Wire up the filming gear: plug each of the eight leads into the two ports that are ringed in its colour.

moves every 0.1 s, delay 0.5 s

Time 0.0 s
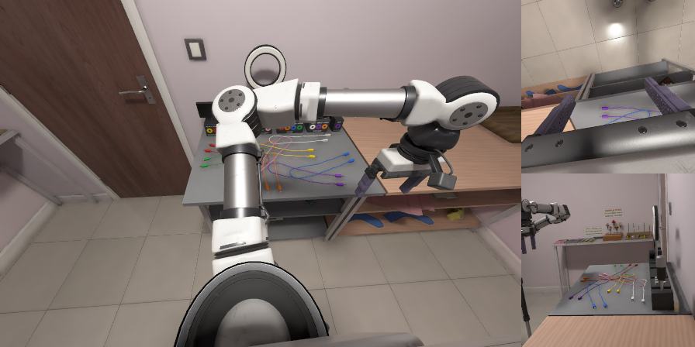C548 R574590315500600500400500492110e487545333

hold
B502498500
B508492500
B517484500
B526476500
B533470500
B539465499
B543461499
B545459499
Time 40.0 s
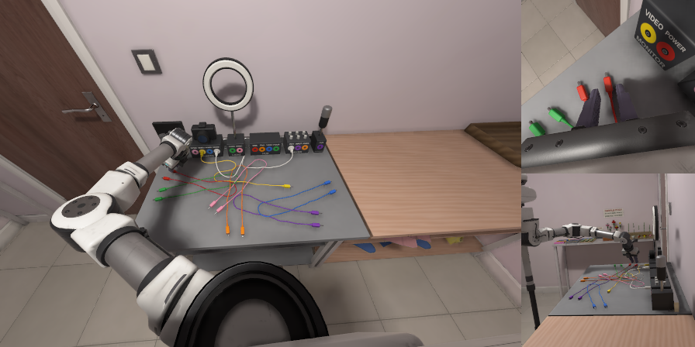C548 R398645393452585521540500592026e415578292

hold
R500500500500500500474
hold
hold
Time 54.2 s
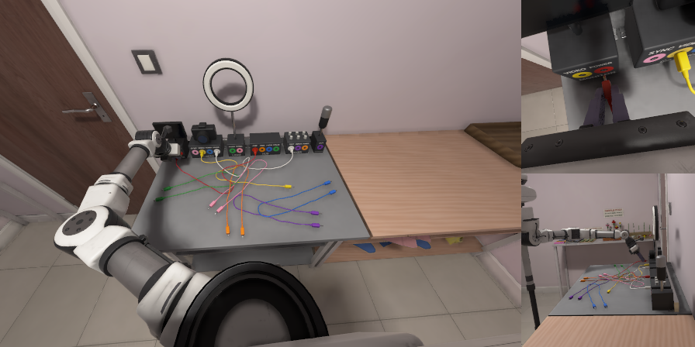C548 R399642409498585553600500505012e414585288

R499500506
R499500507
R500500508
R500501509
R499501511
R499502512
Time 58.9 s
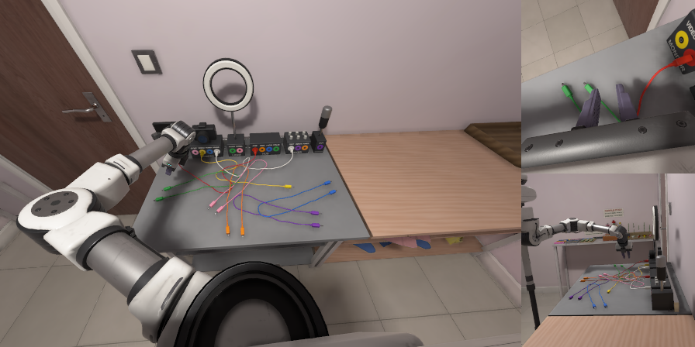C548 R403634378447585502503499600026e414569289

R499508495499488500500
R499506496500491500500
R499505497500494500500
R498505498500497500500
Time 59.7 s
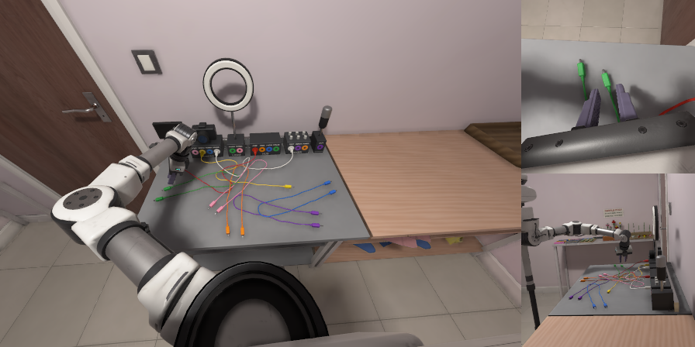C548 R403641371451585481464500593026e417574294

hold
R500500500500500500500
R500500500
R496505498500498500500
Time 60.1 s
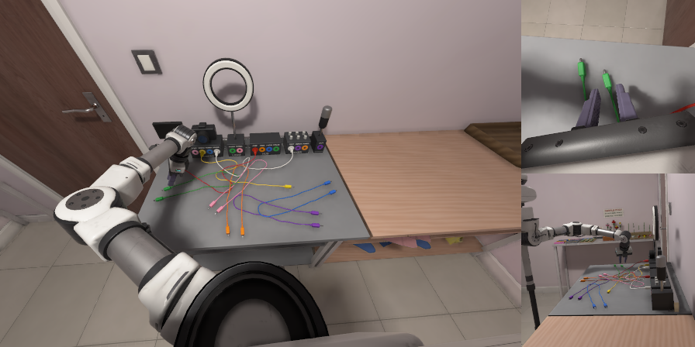C548 R402642371451585480462500593026e417575294

R493510496500496500500
R491515495500495500500
R491516496500495500500
R494514497500496500500
R496511498
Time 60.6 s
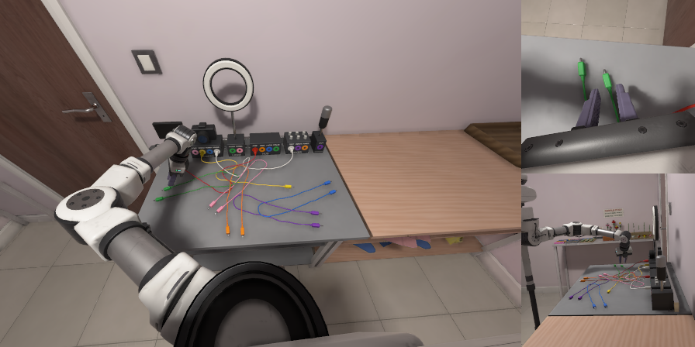C548 R402642371451585480462500592026e417576294

hold
hold
R500500500
R500500500500500500474
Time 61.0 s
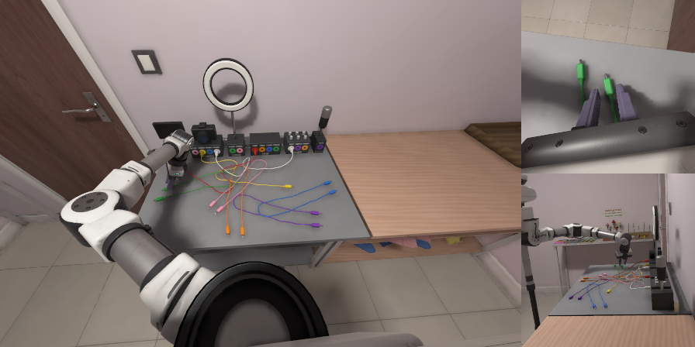C548 R399647369453585477456500590026e417579295

hold
hold
hold
hold
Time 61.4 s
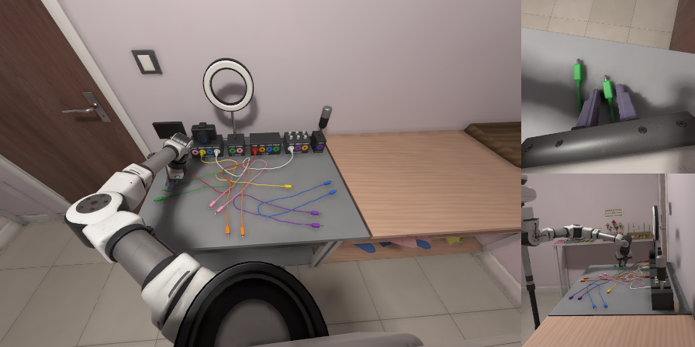C548 R398650369453585476454500589026e417580295

hold
hold
hold
R502491501500502500500
R504481502500504500500
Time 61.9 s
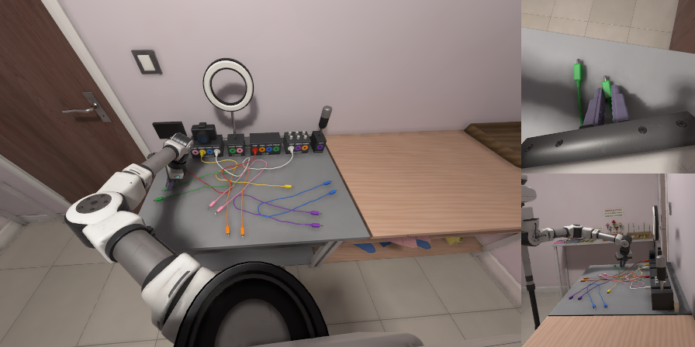C548 R398650369453585476454500589012e417580295

R507474504500510500500
R509473505500515500500
R512473507500519500500
R516474509500519500500
R519477511500520500500
R521480512500520500500
R523483513500519500500
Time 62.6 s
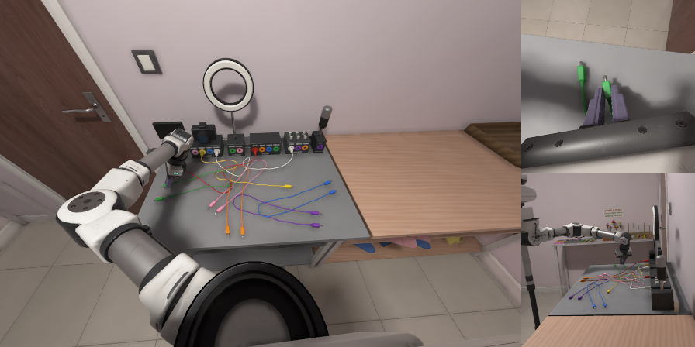C548 R399644369452585479460500592012e416576293

R525485514500519500500
R526487514500520499500
R526489515500520499500
R526491516501519500500
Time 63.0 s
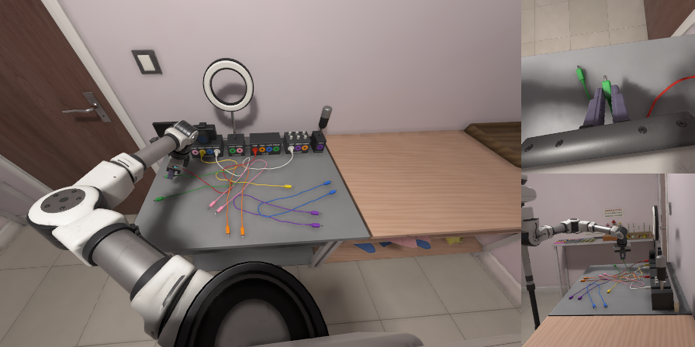C548 R405634373447585493487500599012e415569290

R527494516501519500500
R528496516500520500500
R528497516500520500500
R528498517500520500500
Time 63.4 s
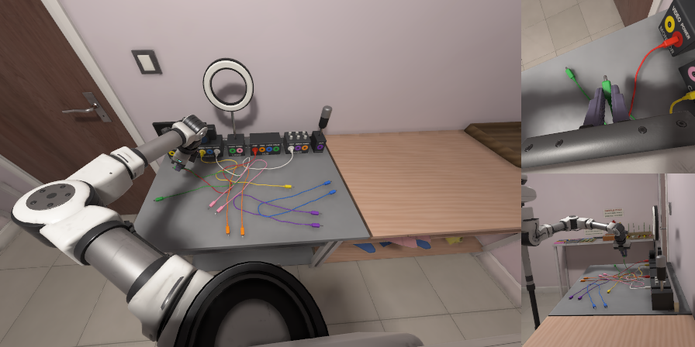C548 R416627378448585508515500599012e415564289

R527500517500519499500
R527501517500519499500
R527503517500520500500
R527504517500520500500
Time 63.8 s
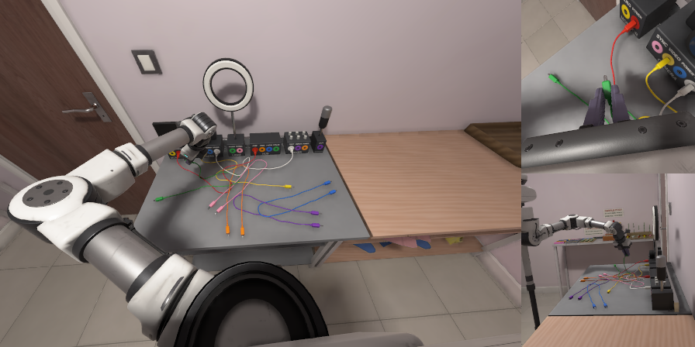C548 R427624384452585522541500591012e416563290

R527506517500520500500
R526508517500519500500
R525509517500519500500
R524511518501520500500
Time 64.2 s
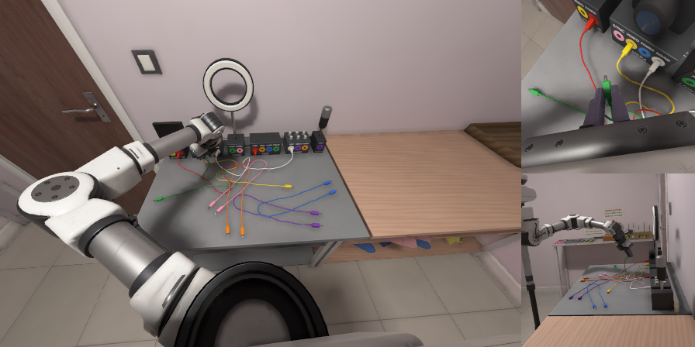C548 R438624391460585534564500576012e417563292

R523513518501520499500
R522515518500520499500
R519516517500519500500
R515517515500517500500
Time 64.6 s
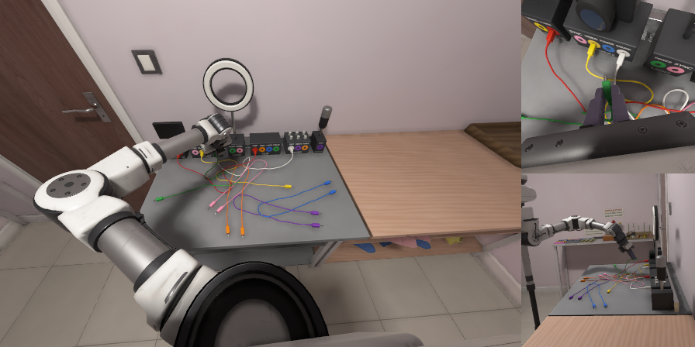C548 R449626398471585544583500555012e418565296

R512517512500514500500
R507515510500511500500
R504513508500508500500
R502510506500505500500
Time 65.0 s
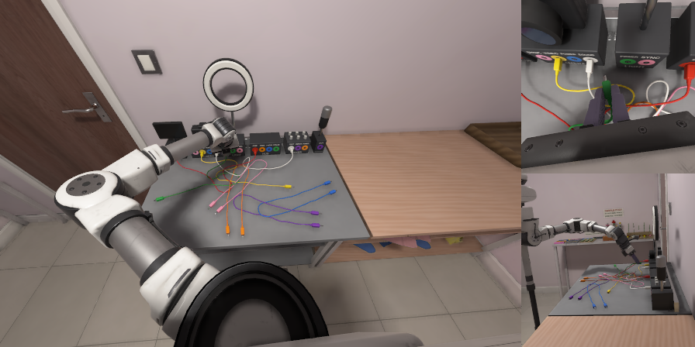C548 R459631405485585550595499530012e420569299

R502508503
R501505502
R500503501
hold
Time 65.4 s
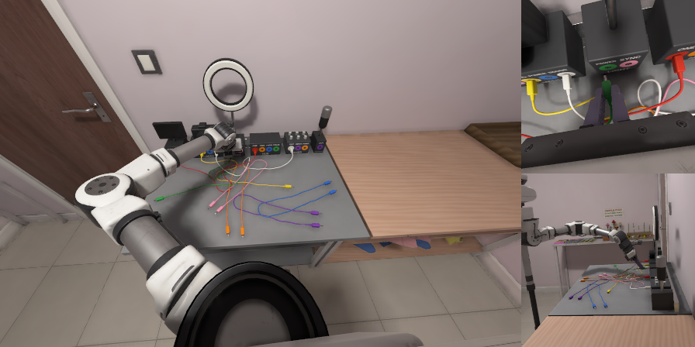C548 R464638410495585552600500509012e422574302

hold
hold
R499499502
R499499504
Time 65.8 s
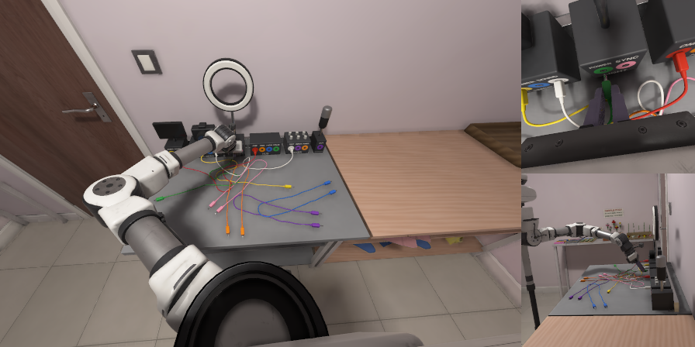C548 R465642412498585552600500505012e423577303

R500500506
R500500507
R500500508
R499500509
R499501511
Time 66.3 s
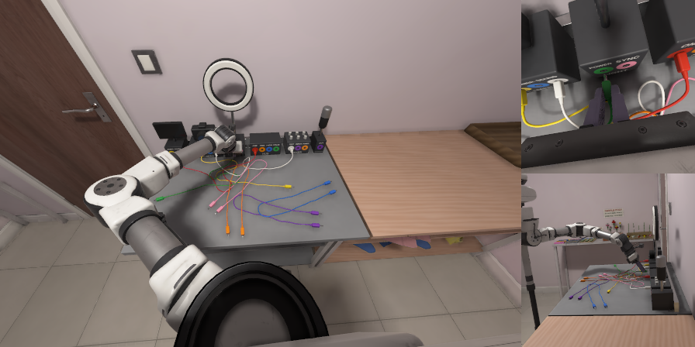C548 R465642412498585552600500505012e423577303

R499501513502500500500
R499501513
hold
hold
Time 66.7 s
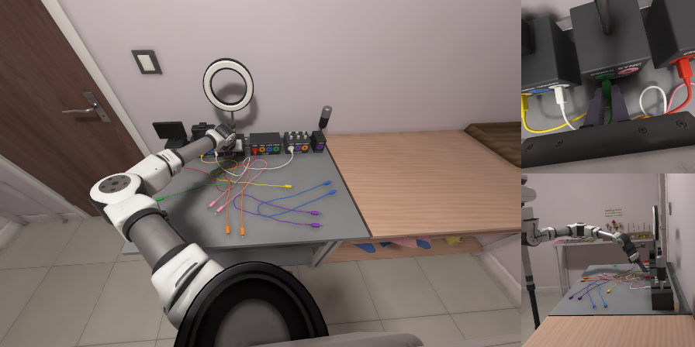C548 R465642415498585552600500505012e424577305

R499500504
R500500499
hold
R500499499
